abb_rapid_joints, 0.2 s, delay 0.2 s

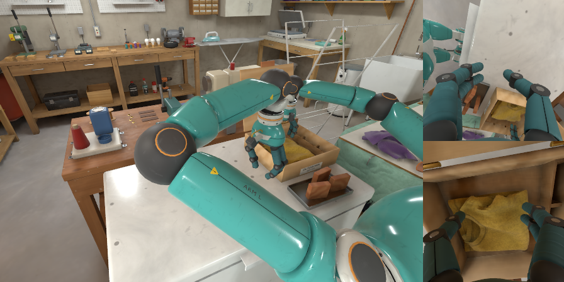R joints 123 49 -75 70 -87 94 -36, 641 -128 924, 11 -2 -99, -10 -99 1, 100, tips 0 -60 146, 12 57 147, -12 57 147. L joints 151 78 -87 120 -54 93 92, 383 160 1030, 0 -1 -100, 95 30 -1, 34, tips 0 26 146, 12 -25 146, -12 -25 147. Torso joints 355. Base. Camera -3 492 1424, 77 -35 -53, -42 -91 0
T_ROB_R: MoveAbsJ [123.2,49.2,-75.3,69.7,-86.7,93.6,-36.2], vmax, fine, tool0;
T_ROB_R: g_MoveTo 100.1;
T_ROB_R: Set_thumb [0.0,-60.0,146.0];
T_ROB_R: Set_index [11.5,57.3,147.0];
T_ROB_R: Set_middle [-11.5,57.2,146.9];
T_ROB_L: MoveAbsJ [151.1,78.1,-87.0,120.3,-54.2,93.5,91.8], vmax, fine, tool0;
T_ROB_L: g_MoveTo 34.2;
T_ROB_L: Set_thumb [0.0,26.0,145.6];
T_ROB_L: Set_index [11.5,-25.3,146.5];
T_ROB_L: Set_middle [-11.5,-25.2,146.6];
Set_torso [354.9];
Set_base [0.0,0.0,0.0];

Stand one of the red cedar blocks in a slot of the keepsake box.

T_ROB_R: MoveAbsJ [123.8,49.2,-75.0,69.4,-86.4,94.3,-36.4], vmax, fine, tool0;
T_ROB_R: g_MoveTo 100.8;
T_ROB_R: Set_thumb [0.0,-60.3,145.9];
T_ROB_R: Set_index [11.5,57.7,146.9];
T_ROB_R: Set_middle [-11.5,57.5,146.8];
T_ROB_L: g_MoveTo 34.0;
T_ROB_L: Set_index [11.5,-25.8,146.6];
T_ROB_L: Set_middle [-11.5,-25.0,146.6];
Set_base [0.0,0.2,0.0];
